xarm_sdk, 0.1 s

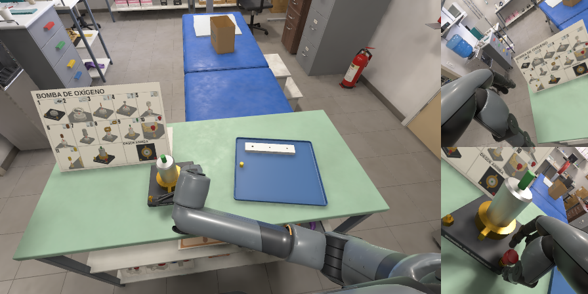R 468 42 65, 1 0 -100, 100 3 1, 22, tips 17 20 123, 26 73 125, 6 44 75, -13 40 67. L 358 422 456, -1 0 -100, -95 -30 1, 96, tips 17 13 122, 29 -106 123, 6 -107 125, -18 -107 121. Base. Head -8 50. Camera 126 -11 679, 63 -9 -77, -14 -99 0
right.set_servo_cartesian([467.6, 41.6, 65.3, 179.6, -0.2, 91.9])
right.set_gripper_position(193)
right.move_thumb(16.8, 20.1, 123.3)
right.move_index(25.9, 72.7, 125.1)
right.move_middle(5.6, 44.1, 74.6)
right.move_ring(-13.1, 40.1, 66.6)
left.set_servo_cartesian([358.3, 421.6, 455.8, 179.6, 0.1, -72.5])
left.set_gripper_position(850)
left.move_thumb(16.9, 12.7, 121.9)
left.move_index(29.1, -106.0, 123.5)
left.move_middle(5.6, -106.9, 124.6)
left.move_ring(-18.0, -107.0, 121.0)
base.move(0.0, 0.0, 0.0)
head.move(-7.9, 50.3)

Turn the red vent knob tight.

right.set_servo_cartesian([468.1, 41.9, 65.3, 179.6, -0.5, 92.3])
right.set_gripper_position(194)
right.move_thumb(17.5, 19.7, 123.3)
right.move_index(26.1, 73.2, 125.1)
right.move_middle(5.6, 44.0, 74.1)
right.move_ring(-13.1, 40.1, 66.7)
left.set_servo_cartesian([358.3, 421.9, 455.6, 179.6, 0.1, -72.5])
head.move(-7.8, 50.3)
